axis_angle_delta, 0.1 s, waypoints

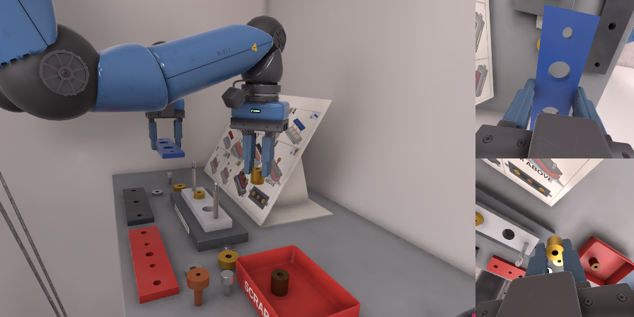R 518 -70 1002, 0 0 -100, 69 -72 1, 24. L 407 253 987, 0 0 -100, -100 0 0, 54. Base. Camera 269 -539 1159, 39 88 -26, 92 -40 3

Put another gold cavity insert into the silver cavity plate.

right position: -2.9 3.4 0.1; rotation: 0.00 0.00 1.00 22.0; gripper: 1.2
left position: 0.0 -0.1 0.0; rotation: 0.46 0.87 -0.18 0.4; gripper: 4.0
base: 0.0 0.0 0.0
